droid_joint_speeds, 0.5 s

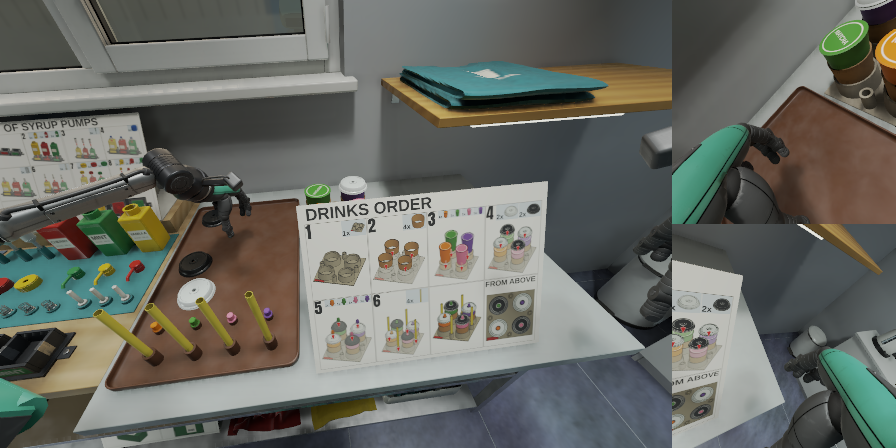R joints 76 77 -48 136 64 -102 76, 426 -285 235, 0 0 -100, 89 -46 0, 96, tips 15 -12 123, 21 106 124, 4 106 125, -13 107 122, -28 104 102. L joints 75 82 -70 105 64 -56 38, 540 404 106, 0 1 -100, -99 -13 0, 67, tips 15 -5 125, 23 -88 125, 6 -88 125, -10 -40 66, -21 -39 59. Torso joints 224. Base. Camera 152 23 484, 73 23 -64, 27 -96 -4

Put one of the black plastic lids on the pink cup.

[0.00, 0.00, 0.00, 0.00, 0.00, 0.00, 0.00, 0.00, 0.000, 0.000, 0.000, 0.000, 0.000, 0.000, 0.000, 0.000, 0.000, 0.000, 0.000, 0.000, 0.000, 0.000, 0.000, -0.06, 0.19, -0.01, 0.02, 0.19, 0.19, -0.27, 0.19, 0.000, 0.015, 0.000, 0.000, -0.017, 0.000, 0.000, -0.020, 0.000, 0.002, 0.000, 0.001, 0.000, 0.000, 0.000, 0.000, 0.000, 0.000, 0.000]
